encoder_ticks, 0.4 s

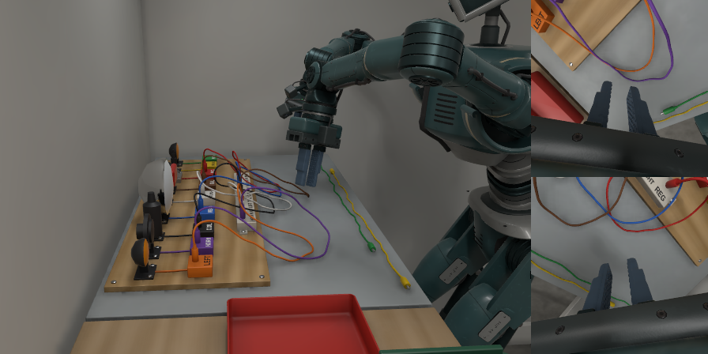R joints 108 48 -102 119 -94 88 9, 436 -206 153, 23 -14 -96, 84 -47 27, 21. L joints 119 39 -116 114 -86 84 20, 441 195 154, 17 22 -96, -74 -61 -28, 21. Torso joints 353. Base. Camera 514 1242 494, 1 -95 -30, -100 -1 0
3278,2599,883,3397,977,3054,2146,21,3405,2492,725,3343,1069,3000,2273,21,353,0,0,2048

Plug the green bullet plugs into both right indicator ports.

3308,2743,805,3450,917,3201,1876,18,3389,2357,724,3386,1162,3122,2238,18,354,0,0,2048
